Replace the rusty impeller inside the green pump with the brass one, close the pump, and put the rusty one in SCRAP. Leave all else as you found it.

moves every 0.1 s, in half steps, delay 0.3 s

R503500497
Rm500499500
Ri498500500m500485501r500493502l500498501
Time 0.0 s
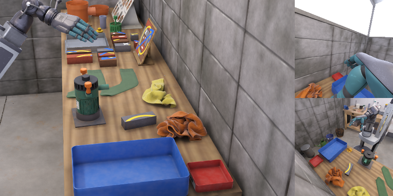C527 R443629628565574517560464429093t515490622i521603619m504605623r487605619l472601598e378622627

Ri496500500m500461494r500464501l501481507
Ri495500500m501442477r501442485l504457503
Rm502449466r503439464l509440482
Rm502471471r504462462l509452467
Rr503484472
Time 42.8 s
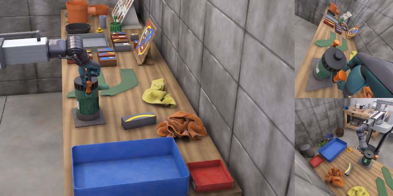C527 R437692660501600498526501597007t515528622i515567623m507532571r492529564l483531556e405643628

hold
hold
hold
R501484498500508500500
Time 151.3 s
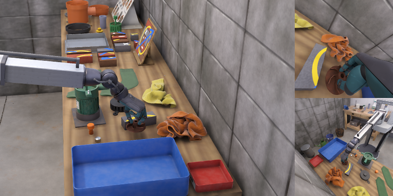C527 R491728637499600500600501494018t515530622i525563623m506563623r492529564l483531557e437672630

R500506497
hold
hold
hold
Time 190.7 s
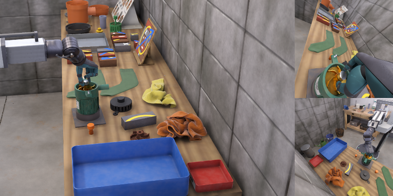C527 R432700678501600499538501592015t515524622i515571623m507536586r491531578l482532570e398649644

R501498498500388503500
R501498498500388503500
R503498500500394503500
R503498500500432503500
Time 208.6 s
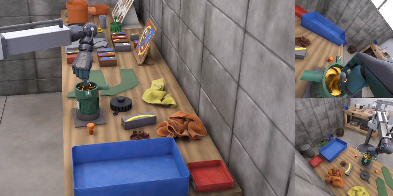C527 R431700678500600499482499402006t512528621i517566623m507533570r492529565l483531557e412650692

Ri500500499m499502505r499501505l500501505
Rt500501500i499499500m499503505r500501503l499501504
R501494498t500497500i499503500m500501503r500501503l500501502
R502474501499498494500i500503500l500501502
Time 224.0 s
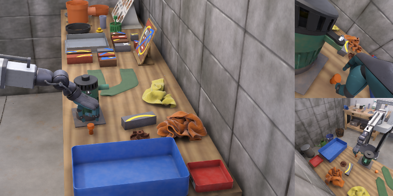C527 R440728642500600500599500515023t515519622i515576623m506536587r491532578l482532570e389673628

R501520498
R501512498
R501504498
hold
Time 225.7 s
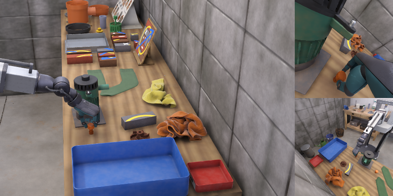C527 R440735642500600500599500515009t515527622i516566623m506535584r492531576l482531567e390678628

R500468500500484500500m501499496r500499496l501500496
R500456503500476500500m501499496r500499496l501500497
R499450504502470501500m500499496r500499496l501500497
R499446507502466501500m500499496r500499496
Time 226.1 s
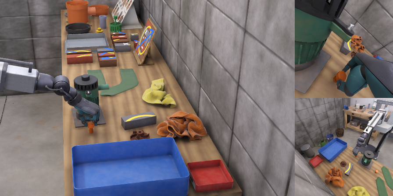C527 R440732642500600500598500519008t515527621i515566623m506533579r492530572l483530562e390677627

R500446510500464500500m500499496r500500496l500501498
R500448510500464500500
R500448510502464501500t501518494m500500497r500500497l500501499
R500448510502464501500
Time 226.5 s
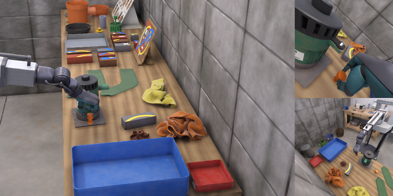C527 R440721643500600500591500541007t515527621i515566623m507532574r492528568l484530559e391668624

R500446513502464501500m500501498r500500497
R500446513503466500500
R500448510503464500500
R498448509500464500500
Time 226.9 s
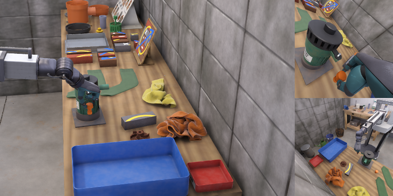C527 R439710646500600499577500564007t515527621i515566623m507532571r492528565l483531557e395659621

R500448510500466500500
R500448510502466501500
R500448510502464501500
R500448513502464501500
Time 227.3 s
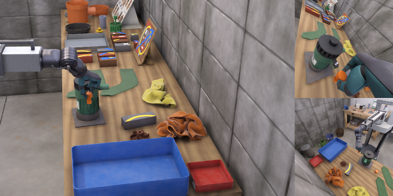C527 R439699649501600499558500582007t515527621i515566623m507533570r492529564l483531557e400650620

R499450514502464501500
R498462522500464500500
R496478530500466500500
R496498533500468503500
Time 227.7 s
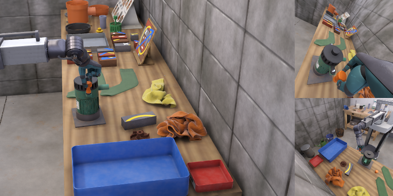C527 R438687652501600500534500594007t515527621i515566623m507533570r492529564l483531557e407640620

R496514527500470503500
R497526516502474501500
R499528504500482500500
R501520498500492500500
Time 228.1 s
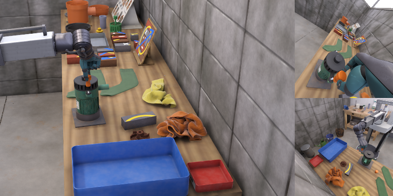C527 R437684658500600500509500600007t515527621i515566623m507533570r492529564l483531557e413636625

hold
hold
hold
hold
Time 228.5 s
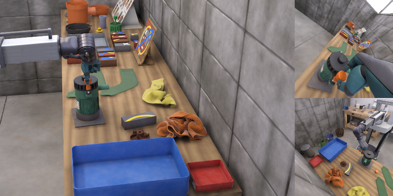C527 R437689660500600500498500600007t515527621i515566623m507533570r492529564l483531557e417640627

hold
R501504498
R501508498
R501510498
R500510497
R500510497
R501510498
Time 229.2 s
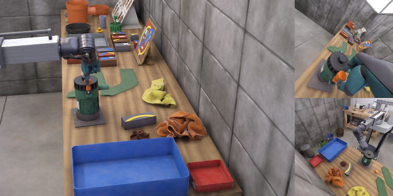C527 R437690660500600500498500600007t515527621i515566623m507533570r492529564l483531557e417641627

R501508498
R501508498
R501508498
R501498498
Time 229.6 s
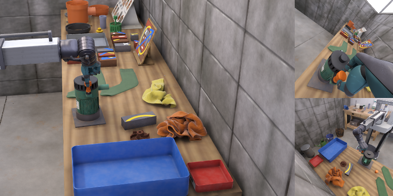C527 R437692660500600500498500600007t515527621i515566623m507533570r492529564l483531557e417643627

hold
hold
hold
hold
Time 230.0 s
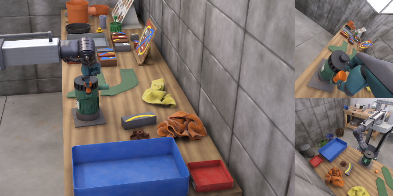C527 R437692660500600500498500600007t515527621i515566623m507533570r492529564l483531557e417643627

hold
R501502498500520500500
R503504497500544500500
R501504496500570500500
R501504496500586500500
R501504496500594500500
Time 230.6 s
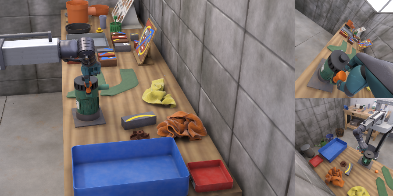C527 R437692660500600500504500600007t515527621i515566623m507533570r492529564l483531557e415643627

R501504496498596499500t504518494
R501504496498598499500
R501504496498596499500
R501504496497596500500
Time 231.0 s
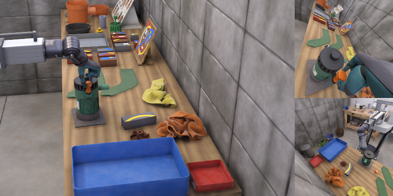C527 R437692660499600500558500581007t514527621i515566623m507533570r492529564l483531557e400643629

R500504497497596500500
R500504497498596499500
R500504497498596499500
R501504496497598500500
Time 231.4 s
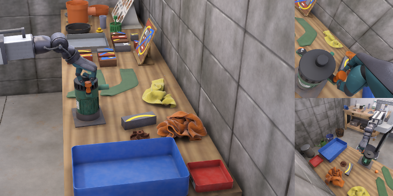C527 R437692659500600500597500524007t516527621i515566623m507533570r492529564l483531557e388643640

R501504496497598500500t501518494
R500502497499596502500
R500502497499596502500
R500502497497598503500
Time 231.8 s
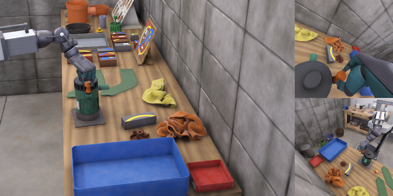C527 R437692659500600501589500455007t516527621i515566623m507533570r492529564l483531557e388643656

R500502497497596503500
R500502497499596502500
R500500497499590502500
R500498497497558503500
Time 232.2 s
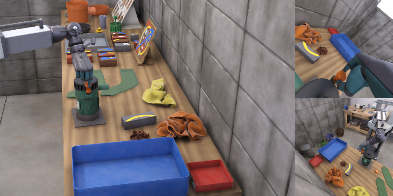C527 R436692659501600501539500408007t516527621i515566623m507533570r492529564l483531557e400643670

R500494497500522503500
R500494497
hold
hold
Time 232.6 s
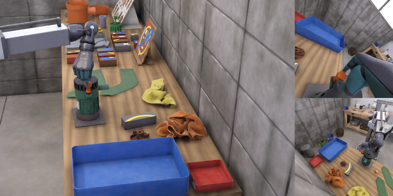C527 R436692659501600499481500402008t515526622i515565623m507533570r492529564l483531557e416643675

R501496498t500510497i501491498r500500499
Rt499500500i500501500r500500501
R501496498t500499500r499500500
R501496498500496500500r500500499
R501498498500476500500t501500500i500501500r500500499
R501500498500450500500t500499500
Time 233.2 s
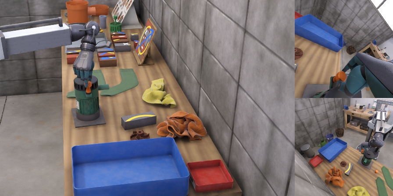C527 R436692659500600500479500402009t515526622i515566623m507533570r492529565l483531557e417643675

R501502498500422500500t500496500i500503500
R500502497500402500500t500497500i500503500
R500500497501392498500
R500500497503388500500t500499500i500502500m500500506r500501505l500500506
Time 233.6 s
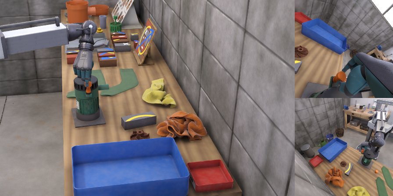C527 R436692659500600500497500400011t515524622i515568623m507533570r492529565l483531557e412643675

R500502497503388500500i500502500m500501505r499501506l500500505
R500502497501388498500i500502500m499502510l499501509
R501500498503388497500m499501506r499501503l500500505
R503500497504390498500i500501500m500501504r500501503
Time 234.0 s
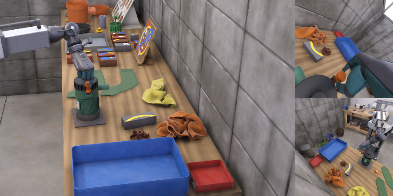C527 R436692660499600500567500426016t515521622i515571623m507533571r492529566l483531558e394643665

R503500497504390498500m500501503r500501503l500501502
R503500497504390498500m500501503r500501503l500501502
R503500497503390500500m500501503r500501503l500501502
R503500497503390500500m500501503r500501503l500501502
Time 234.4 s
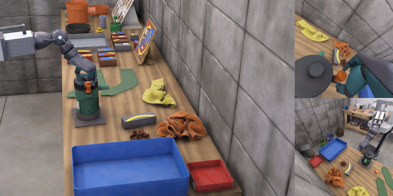C527 R436692660499600499600501499018t515521622i515574623m506534580r491530573l482531565e386643647

R503500497504388501500m500501503r500500502l500501504
R503500497504388501500m500501503
R503500497503390503500
R503500497503396503500l500500501
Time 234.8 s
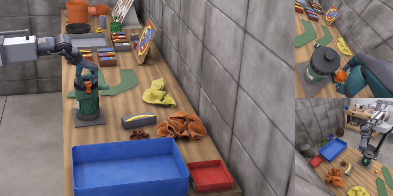C527 R436692660501600498570501571019t515521622i515574623m507535583r492531577l482532567e395643631

R503500497503434503500
hold
R500498497500496503500
hold
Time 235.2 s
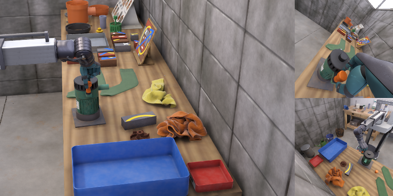C527 R436693659501600499498501600019t515521622i515574623m507536586r492531578l482533570e416643627

hold
Rt500502500
R501500498t500505500i500497500
Rt500508500i500493500
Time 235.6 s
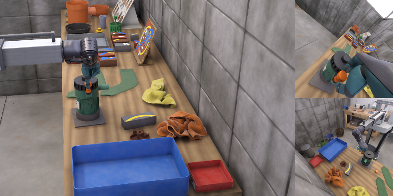C527 R436693659500600500487500599019t515521622i515574623m507536586r492531578l482533570e419643627

R501500498t500504500i500491500
Rt500504500i500495500
R501500498500504500500t500503499i500498500
R501500498500524500500t501510497i501491499m500499498r500499497l501499498
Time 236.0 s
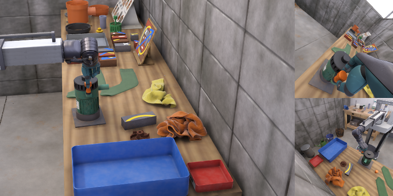C527 R436693659500600500487500599011t515526622i515570623m507536586r492531578l482533570e419644627

R501500498500550500500t502517494i503484496m500498496r500499496l501499496
R500500497500580500500t502519493i503482495m500498496r500499496l502499496
R500500497500600500500t502521493i502480495m500498496r500499496l502499496
R500500497500608500500i502480495m500498496r500499496l502500496
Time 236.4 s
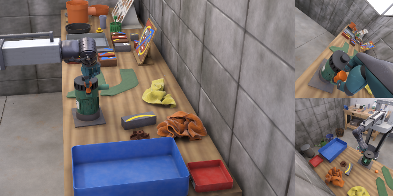C527 R437693660500600500499500600009t515527622i515568623m507536585r492531577l482532569e418644627

R500500497498610499500m500499496r500499496l501499496
R501500498498610499500m500499496r500499496l501499496
R501500498498610499500t503519494m500499496r500499496l500499496
R501500498498610499500m500499496r500499496
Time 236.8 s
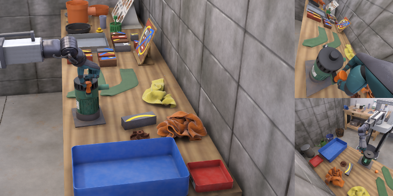C527 R436693660499600500566500575006t514529621i515568623m507533580r492530573l484531563e400644629

R501500498496612499500m500499496r500499496
R501500496496612499500m500499496r500500496l500501499
R501500496497612500500
R503500497497610500500m500500497r500500497l500501499
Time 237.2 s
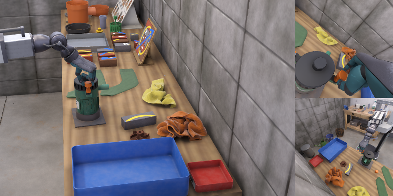C527 R436693660499600501600500504006t515529622i516568623m507532575r492528568l484530559e386644642

R503500497497610500500
R503500497497610500500
R503500497497612503500t502520493m500501499r500501498
R503500497497610503500
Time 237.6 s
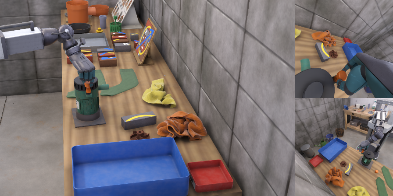C527 R436692660500600501571500430006t516528622i516567623m507531571r492528566l483531557e390643661

R501500496499602502500
R501498496499566502500
hold
hold
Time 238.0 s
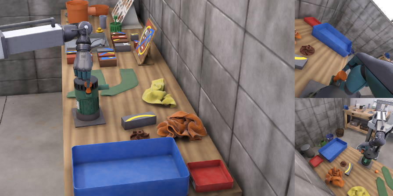C527 R437693660501600500498500400007t515528622i516567623m507532570r492529565l483531557e409643674

hold
R500500497500500500500
hold
hold
hold
